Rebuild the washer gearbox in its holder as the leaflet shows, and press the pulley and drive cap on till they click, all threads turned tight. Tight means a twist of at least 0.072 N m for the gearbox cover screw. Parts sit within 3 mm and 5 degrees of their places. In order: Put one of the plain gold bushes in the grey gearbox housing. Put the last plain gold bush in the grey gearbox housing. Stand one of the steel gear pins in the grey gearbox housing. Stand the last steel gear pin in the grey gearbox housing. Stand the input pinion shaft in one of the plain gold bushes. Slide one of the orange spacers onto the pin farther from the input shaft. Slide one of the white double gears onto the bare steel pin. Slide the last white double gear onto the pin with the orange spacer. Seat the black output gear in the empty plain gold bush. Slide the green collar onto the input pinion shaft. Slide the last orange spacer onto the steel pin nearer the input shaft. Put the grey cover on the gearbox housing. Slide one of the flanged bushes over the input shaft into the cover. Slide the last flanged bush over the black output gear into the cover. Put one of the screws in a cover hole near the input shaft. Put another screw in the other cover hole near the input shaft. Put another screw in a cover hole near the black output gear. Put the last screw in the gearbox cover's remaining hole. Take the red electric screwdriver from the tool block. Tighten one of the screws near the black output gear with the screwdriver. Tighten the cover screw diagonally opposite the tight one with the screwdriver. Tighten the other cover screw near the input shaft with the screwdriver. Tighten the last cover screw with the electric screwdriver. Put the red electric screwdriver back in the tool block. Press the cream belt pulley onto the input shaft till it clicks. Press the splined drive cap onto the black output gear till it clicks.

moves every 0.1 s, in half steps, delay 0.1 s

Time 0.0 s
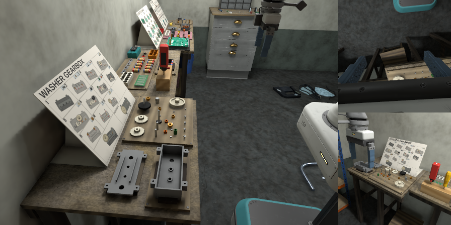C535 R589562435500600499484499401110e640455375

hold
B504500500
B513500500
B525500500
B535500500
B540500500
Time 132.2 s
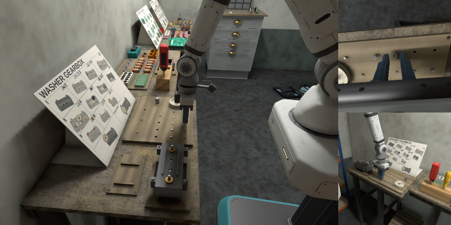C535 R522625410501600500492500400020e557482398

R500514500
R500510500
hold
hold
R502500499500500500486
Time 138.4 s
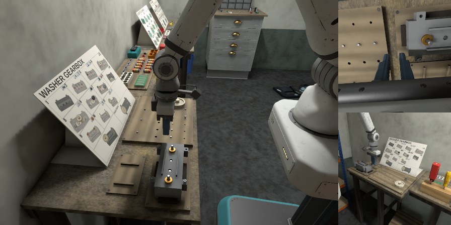C535 R508612386500600499492499400020e558477381

R547510604
R545510605
R545510603
R543520599
R542532589
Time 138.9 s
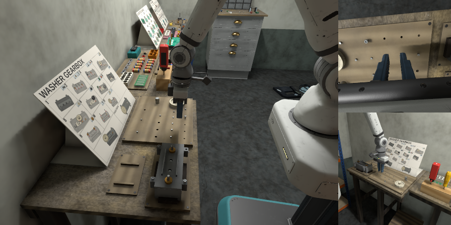C535 R519616413500600499492499400020e562477397

R526542559
R512542526
R502528506
hold
hold
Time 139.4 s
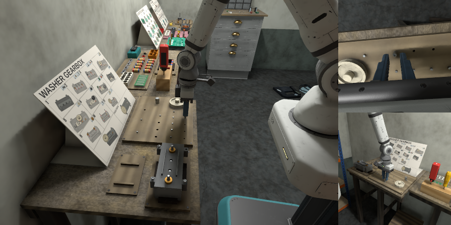C535 R523624421500600499492499400020e559482404

hold
R500508500
R500514500
R500516500
R500514500
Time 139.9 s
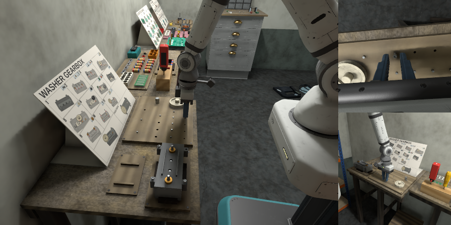C535 R523625421500600499492499400020e558483404

R500510500
hold
R500500500
R500500500500500500487
hold
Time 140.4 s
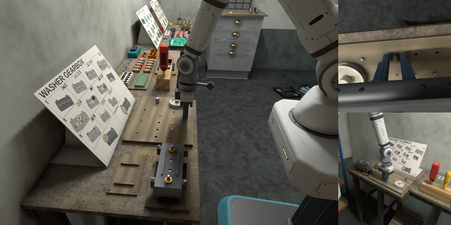C535 R523627421501600499492499400016e557484405

hold
hold
R502500499500500500497
hold
R500500500
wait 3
R499480498
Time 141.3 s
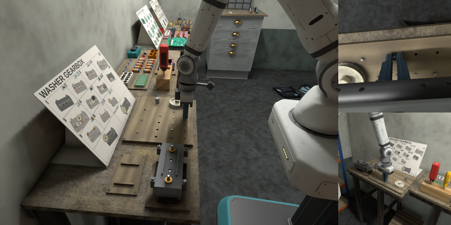C535 R523627421501600499492499400008e557484405

R499460492
R499454462
R498460426
R494468404
R496476397
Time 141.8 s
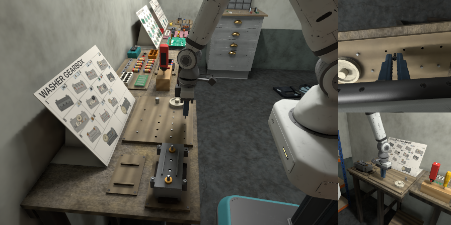C535 R522618410501600500492500400008e562476394

R495480395500500500500
R494480393
R494480393
R495480395
R493480396
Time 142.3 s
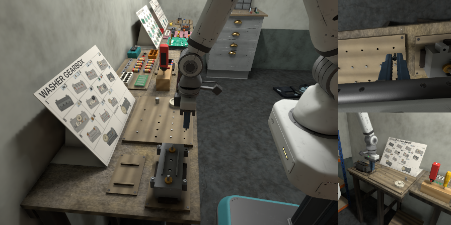C535 R521613383501600501492501400008e564472377

R493482402
R496492425
R496504455
R497508480
hold
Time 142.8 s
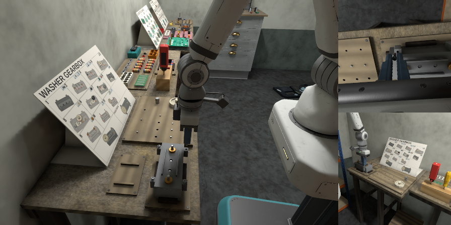C535 R520611364501600501492501400008e565472368

hold
hold
R500502500
R500504500
R502506499
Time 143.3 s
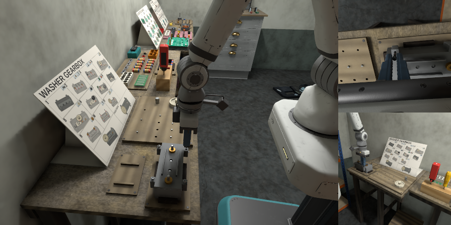C535 R520611364501600500492500400008e565472368

R501508502
R500508500
R500508500
hold
hold
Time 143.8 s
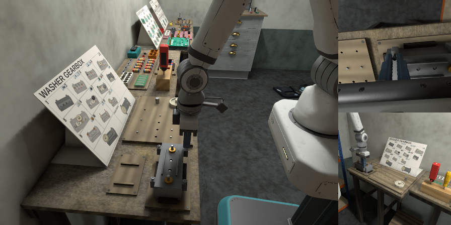C535 R520614364501600500492500400008e563473368

hold
R500504500
R500510500
R500514500
R500514500
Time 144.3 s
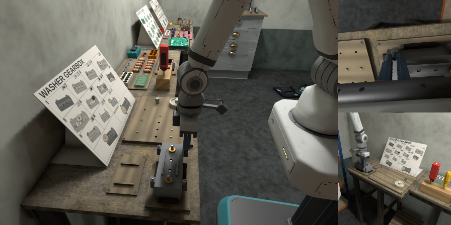C535 R520616364501600500492500400008e562474368

R500510500
hold
hold
hold
R503498501500500500509
hold
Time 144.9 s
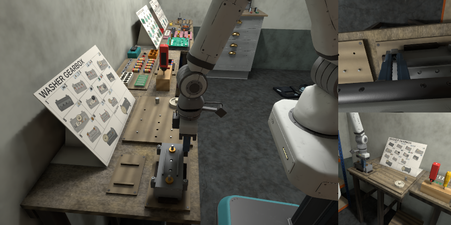C535 R520617363501600500492500400008e561475368

hold
R500498500
hold
hold
hold
R499478503
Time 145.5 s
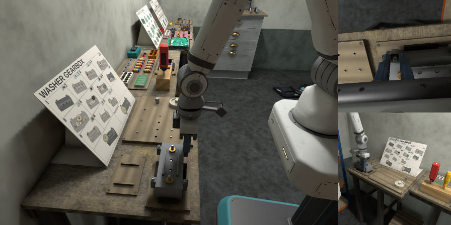C535 R520616363501600500492500400017e561475368

R497456510500496500503
R497440537500486500500
R493440567500474500506
R489452590500466500500
R488464599500462500504
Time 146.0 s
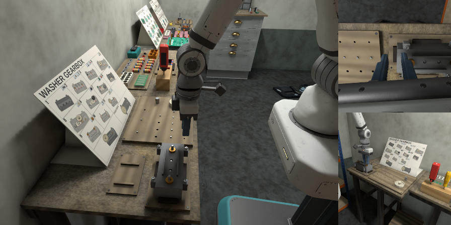C535 R518603376500600500509500400024e571468375

R487472603502460499500
R487472603502460499504
R487472603502462499500
R489472602502462499503
R487472603502460499500
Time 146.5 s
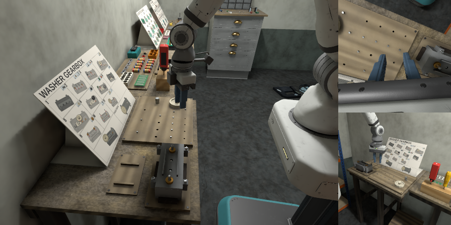C535 R515596402501600499543499410035e574468387

R486472601500460500504
R486472601500460500500
R487472603503460501504
R487472603503462501500
R489472602502462499503
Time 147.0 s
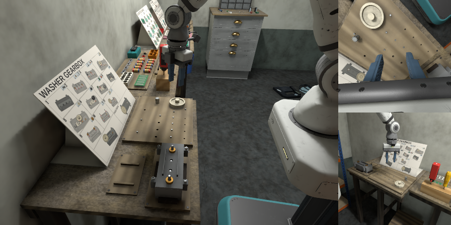C535 R511588432500600499574499433046e574470398

R489472602502460499500
R486474601500460500504
R486472601500462500500
R487472603502462499504
R487472603503460501500
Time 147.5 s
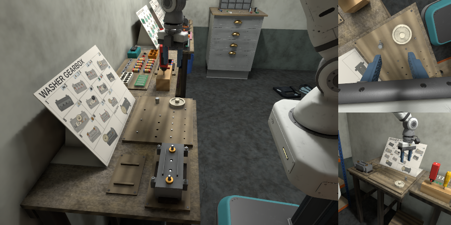C535 R507580459501600499593499464054e572475409

R488472600501460502503
R488472600500462500500
R487472603502462499504
R486474601502462499500
R488476594500464500500
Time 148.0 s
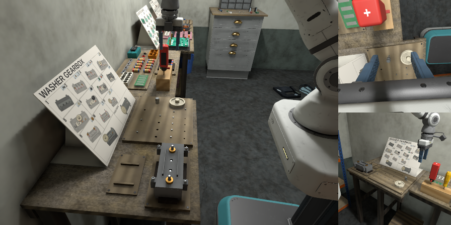C535 R504573485501600499600499498061e568485423

R493488573501472502500
R494500547501482502500
R497504520500490500500
R498502507
hold
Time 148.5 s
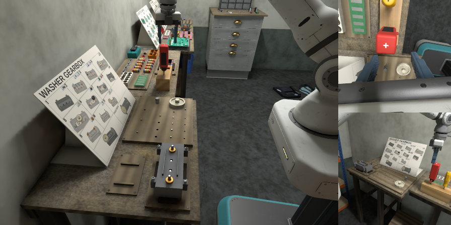C535 R502572494500600499599500511061e566493430

hold
R498498505502506499500
R492496512502510499500
R486494520500516500500
R486492525500520500500
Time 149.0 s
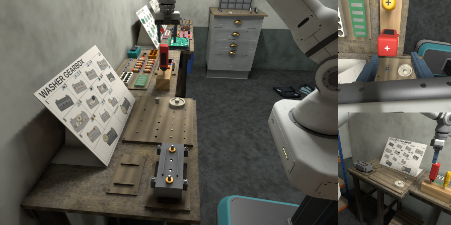C535 R500571497501600499600499502061e565495432

R487500522501516502500
R492508514501510502500
R496508508
R499502503500502500500
hold
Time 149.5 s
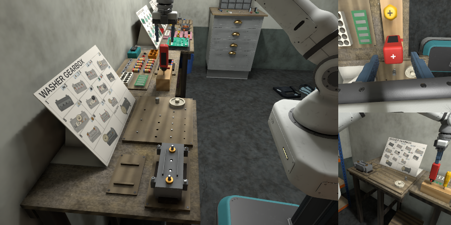C535 R499573499500600500600500495061e563499434

hold
R497512497500502500500
R495530493
R495552493
R499564496
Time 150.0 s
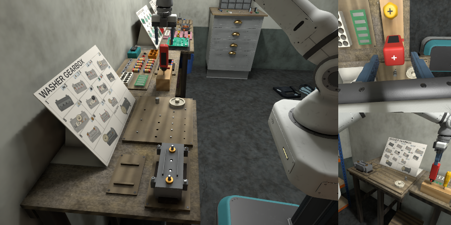C535 R498578498500600500600500494061e562501434

R500572500
R500568500
R500556500
R500542500
R500524500
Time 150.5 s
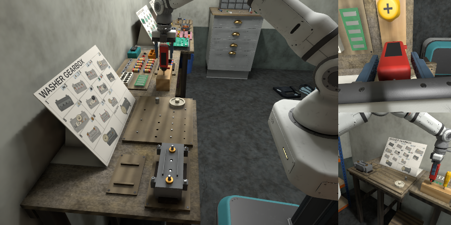C535 R498594498500600499600500494061e560506436

R500510500
hold
R500500500500500500460
R500500500500500500460
R500500500500500500460
R502498499500500500460
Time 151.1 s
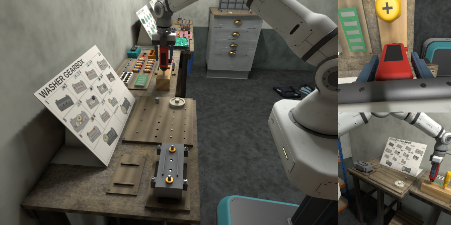C535 R498596498500600499600500494055e559506437

R502498499500500500460
R500500500500500500460
R500500500500500500490
R500500500500500500490
R500500500500500500490
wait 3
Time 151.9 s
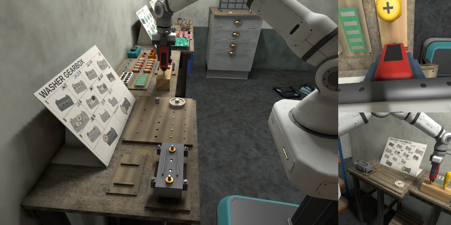C535 R498596498500600499600500494042e560506437

hold
R500478500
R500452500
R500418500
R501396497
R502386489
R500394472
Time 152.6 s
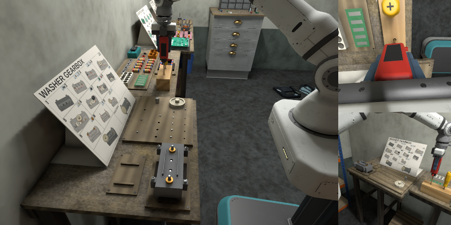C535 R498578498500600499600500494042e562499433

R499428439
R500466408
R502490390
R501498387
R501502387
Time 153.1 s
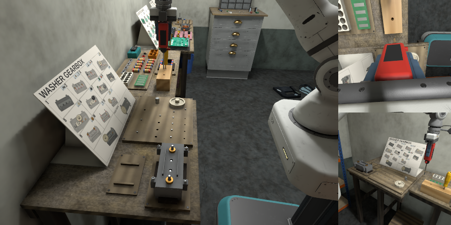C535 R498566478500600500600500494042e567483418

R501504387
R501502387
R501502387
R499502387
R499502387
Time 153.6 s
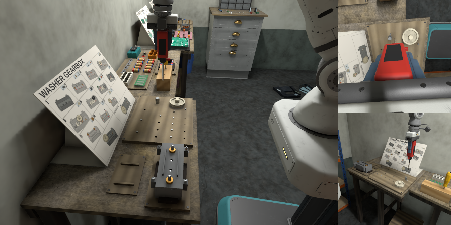C535 R498568445500600500600500494042e572472402

R501502387
R501502387
R501502387
R501504387
R499504389
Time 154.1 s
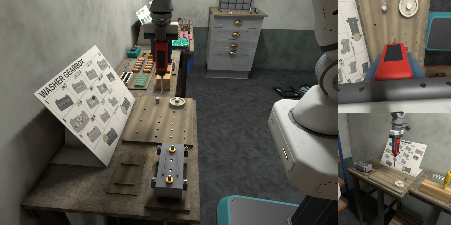C535 R499570415500600500600500494042e576467389

R499504389
R499502387
R501502387
R501504387
R499504389
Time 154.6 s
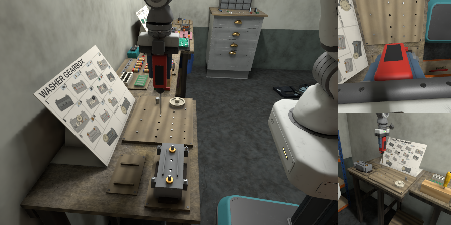C535 R499571386500600500600500494042e578465378

R498508392
R498514398
R499526430
R500534466
R501524491
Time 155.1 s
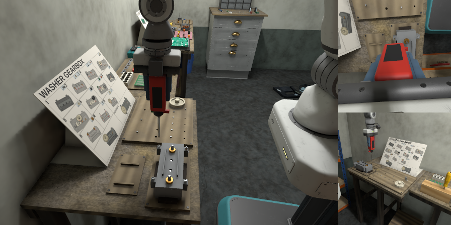C535 R499577365500600500600500494042e575466371

R500508500
hold
hold
R501500502
R501504502
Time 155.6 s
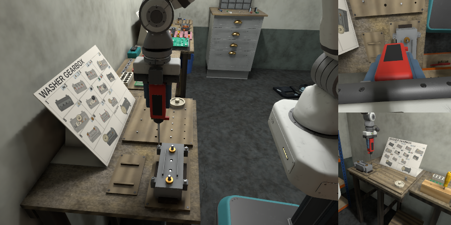C535 R499578365500600500600500494042e574466371

R500508500
R500512500
R502514499
R502512499
hold
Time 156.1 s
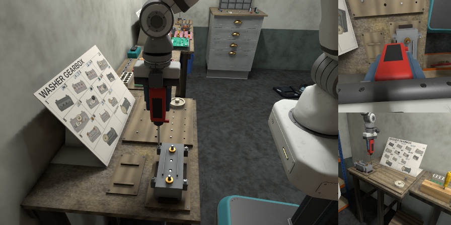C535 R499581365500600500600500494042e573467371

R500510500
hold
hold
hold
hold
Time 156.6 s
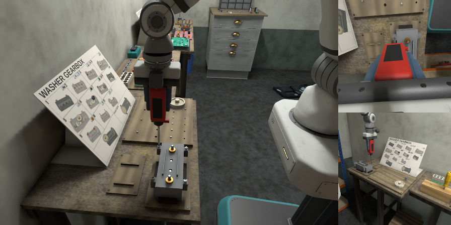C535 R499581365500600500600500494042e573467371

R501510502
hold
hold
R500510500
hold
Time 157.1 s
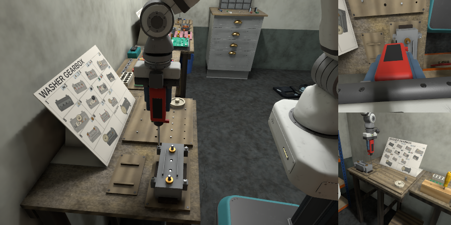C535 R499581365500600500600500494042e572467371

hold
hold
hold
hold
hold
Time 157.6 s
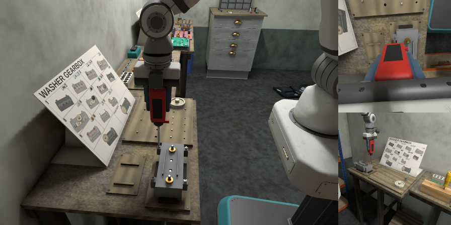C535 R499581365500600500600500494042e572467371

hold
hold
hold
hold
hold
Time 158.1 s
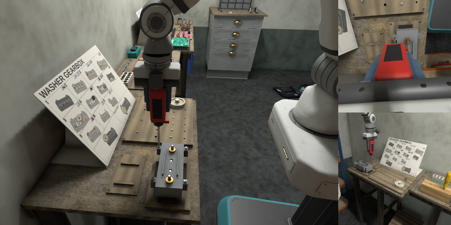C535 R499581365500600500600500494042e572467371

R500508500
hold
hold
R500508500
hold
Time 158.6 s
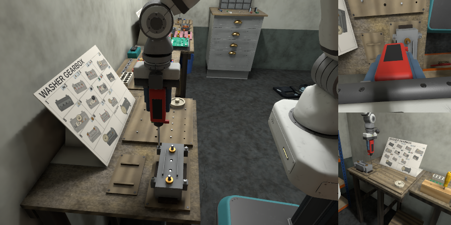C535 R499581365500600500600500494042e572467371

hold
R501508502
hold
hold
R500508500
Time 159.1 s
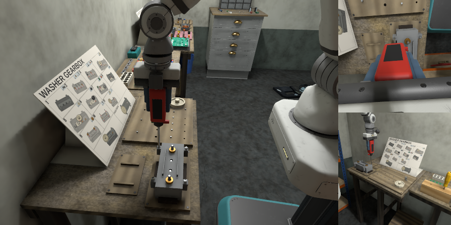C535 R499582365500600499600500494042e572467371

hold
hold
hold
hold
hold
